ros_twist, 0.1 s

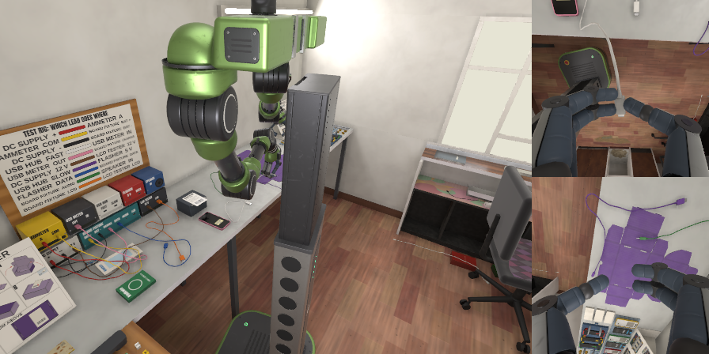R 214 -846 1091, 1 0 -100, 99 12 1, 28, tips 0 -23 129, 12 22 130, -12 22 130. L 115 -407 1066, 1 0 -100, -30 -96 0, 7, tips 0 12 128, 12 -12 130, -12 -11 130. Base. Camera -246 735 1757, 28 -82 -50, -94 -33 2

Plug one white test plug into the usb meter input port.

right_twist: {linear: {x: 0.021, y: 0.010, z: 0.003}, angular: {x: -0.02, y: 0.04, z: 0.00}}
right_gripper: {position: 0.028}
right_thumb: {thumb_x: 0.000, thumb_y: 0.000, thumb_z: 0.000}
right_index: {index_x: 0.000, index_y: 0.000, index_z: 0.000}
right_middle: {middle_x: 0.000, middle_y: 0.000, middle_z: 0.000}
left_twist: {linear: {x: 0.022, y: 0.009, z: 0.001}, angular: {x: -0.02, y: 0.04, z: 0.00}}
left_gripper: {position: 0.000}
left_thumb: {thumb_x: 0.000, thumb_y: 0.000, thumb_z: 0.000}
left_index: {index_x: 0.000, index_y: 0.000, index_z: 0.000}
left_middle: {middle_x: 0.000, middle_y: 0.000, middle_z: 0.000}
cmd_vel: {linear: {x: -0.019, y: -0.089}, angular: {z: 0.00}}
